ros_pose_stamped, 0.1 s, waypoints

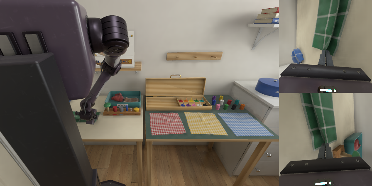R 432 -21 827, 71 -8 -70, 66 -27 70, 2. L 496 227 826, 66 -28 -70, -71 8 -70, 2. Base. Camera -431 -201 1482, 86 -19 -48, -22 -97 -2
right_pose: {position: {x: 0.4323, y: -0.0212, z: 0.8274}, orientation: {x: 0.744, y: 0.545, z: 0.286, w: 0.261}}
right_gripper: {position: 0.0018}
left_pose: {position: {x: 0.4957, y: 0.2267, z: 0.8261}, orientation: {x: -0.583, y: 0.714, z: -0.343, w: 0.182}}
left_gripper: {position: 0.0018}
base: {forward: 0.0000, left: 0.0000, turn_left: 0.000}

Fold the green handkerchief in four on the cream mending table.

right_pose: {position: {x: 0.4313, y: -0.0210, z: 0.8255}, orientation: {x: 0.745, y: 0.545, z: 0.283, w: 0.259}}
right_gripper: {position: 0.0000}
left_pose: {position: {x: 0.4955, y: 0.2268, z: 0.8250}, orientation: {x: -0.584, y: 0.715, z: -0.339, w: 0.179}}
left_gripper: {position: 0.0003}
base: {forward: 0.0002, left: 0.0000, turn_left: 0.000}
